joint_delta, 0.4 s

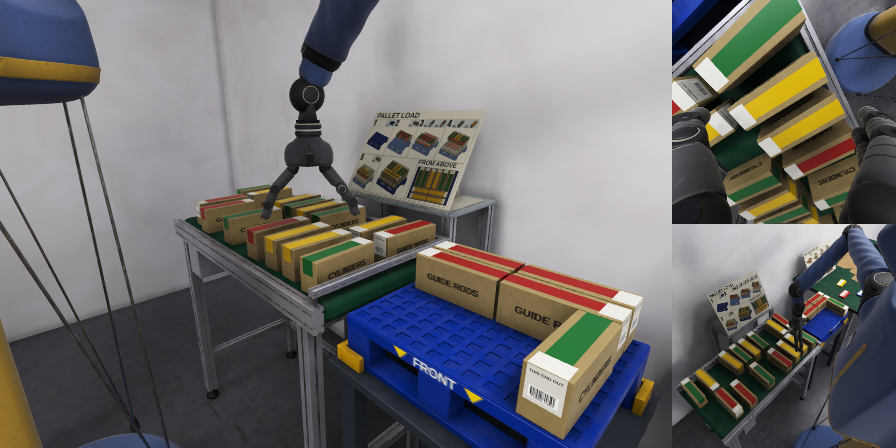R joints 84 80 -122 129 -59 -23 15, 404 -474 142, -1 1 -100, -45 90 2, 152, tips 0 -106 168, 15 104 170, -15 104 170. Torso joints 920. Base. Camera -343 -879 372, 87 39 -30, 41 -91 -2

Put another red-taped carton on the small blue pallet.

R508344496502481489383500t500501501i500500500m500500500 B500500500
